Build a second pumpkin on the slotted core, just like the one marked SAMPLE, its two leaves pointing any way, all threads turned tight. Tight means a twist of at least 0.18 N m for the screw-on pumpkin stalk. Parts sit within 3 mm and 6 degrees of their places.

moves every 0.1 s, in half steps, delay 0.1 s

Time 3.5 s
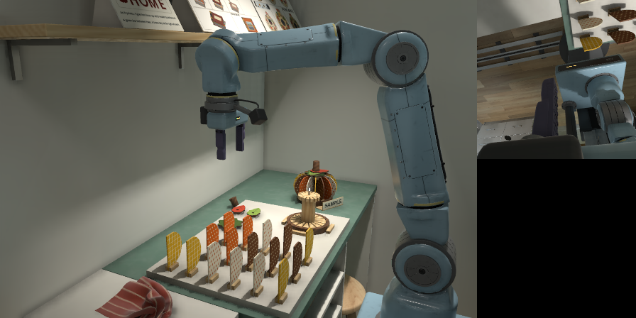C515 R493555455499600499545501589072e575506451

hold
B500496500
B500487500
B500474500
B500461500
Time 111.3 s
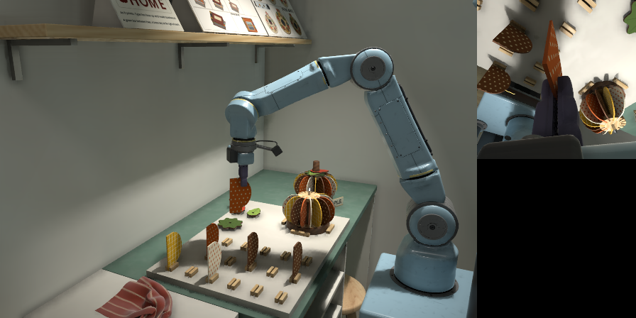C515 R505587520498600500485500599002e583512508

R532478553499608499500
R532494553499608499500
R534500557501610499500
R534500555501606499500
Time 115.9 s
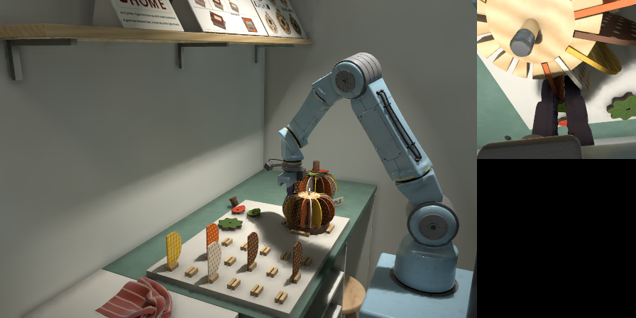C515 R543621571500600500456500410008e575518516

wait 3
R501496501
R500484503
R500470503500498500500
R500462500500484500500
R501462499499466499500
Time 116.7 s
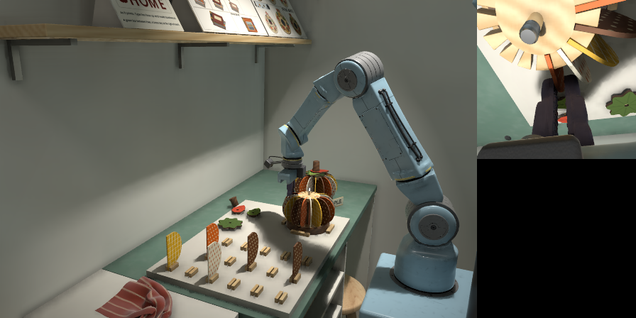C515 R543616571500600500458500409008e579516515

R500476500499440499500
R499492501500416500500
R501500501500400500500
R501500499499392499500
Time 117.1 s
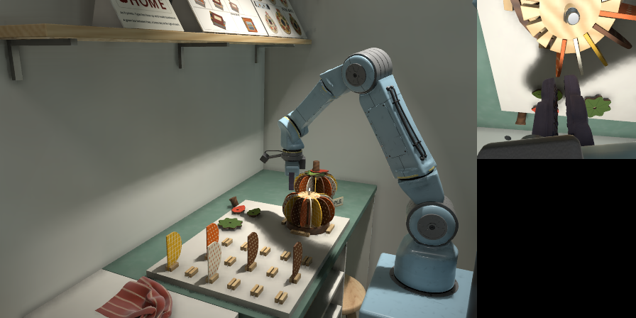C515 R543612571500600500508500400008e583514517

R499500496499390499500
R493500490500390500500
R488502475500390500500
R482502458499388499500
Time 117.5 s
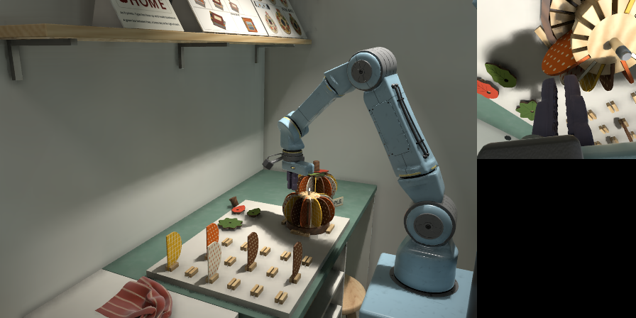C515 R542612569500600500579501439008e587513519

R472500440499390499500
R465500424497388500500
R462500416499388501500
R462500413500390500505
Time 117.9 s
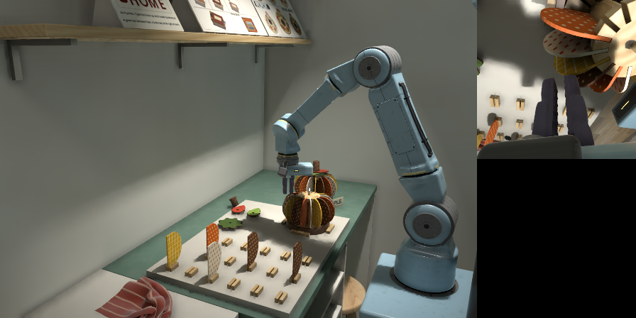C515 R536612555500600499598500518008e589512517

R462500413500390500500e503498491
R460500412499390499500
R460500414499390499500
R460500412499390501500
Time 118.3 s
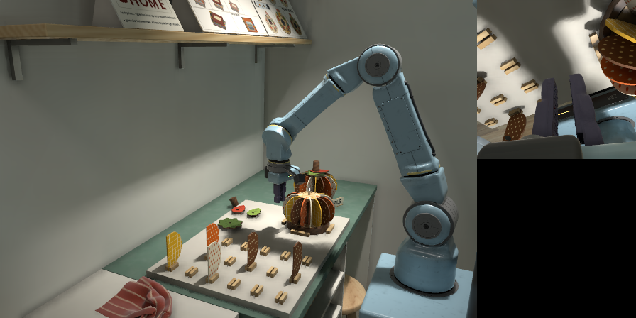C515 R528612536500600500553500585013e588511515

R462500413499390501500
R462500416500392500500
R460502414500390500500
R460502414497390500500
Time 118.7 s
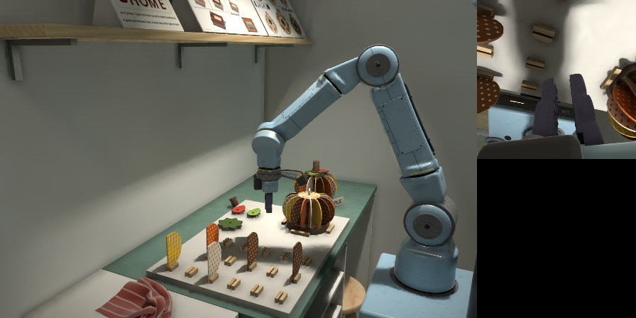C515 R519612517500600500472500596013e584513513

R466502426497402500500
R472504440499416501500
R482510458500440500500
R488516475500464500500
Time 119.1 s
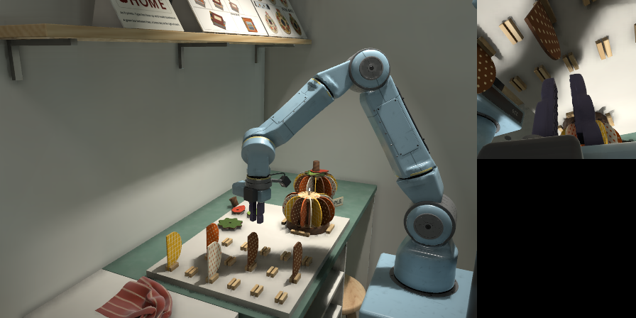C515 R513613501500600499417500555013e578516513

R496512490499484501500
R500504497
R500500500500500500500
hold
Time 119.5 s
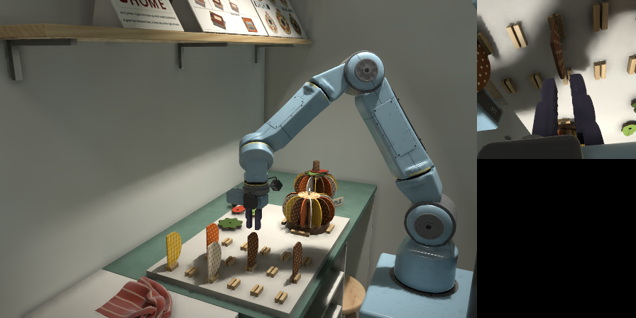C515 R512615499500600499411500545013e577516514

hold
R501506501
R500516500
R500528500
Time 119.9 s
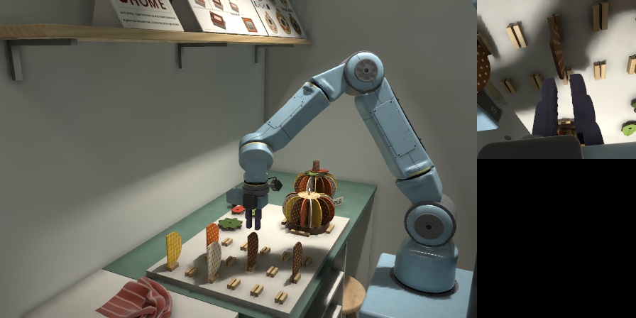C515 R512616499500600499411500546013e576517514

R500534500
R499528501
R496516501500500500487
R497506503
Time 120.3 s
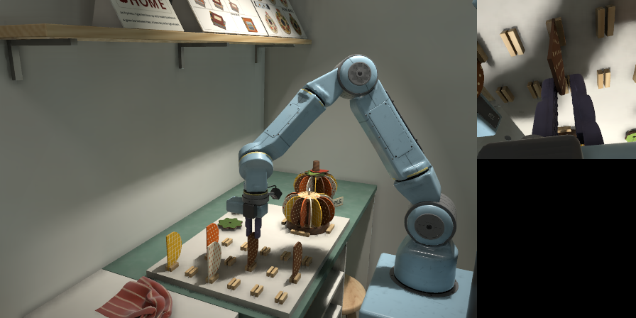C515 R512622499500600499411501546013e572519515

R499502501
hold
hold
hold
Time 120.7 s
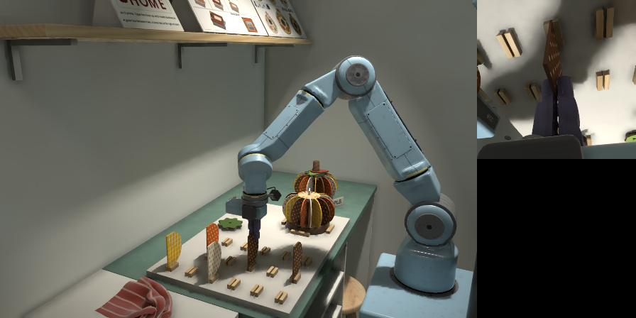C515 R511622500500600499411501546002e572519515

R500498500
R501486501
R503466508500496500500
R510436527500488500500
R518408548500478500500
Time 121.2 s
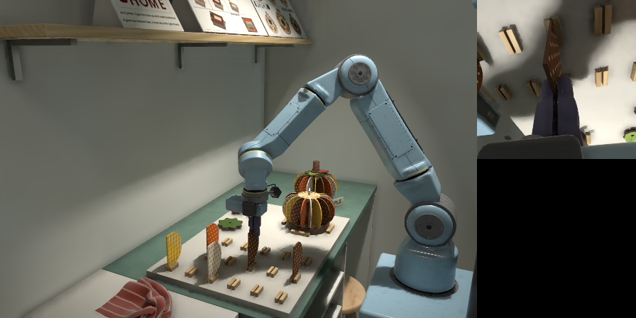C515 R512617501500600499410501543002e577516515

R528390572500468500500
R537388588499460499500
R541400601499456499500
R544420609499454499500
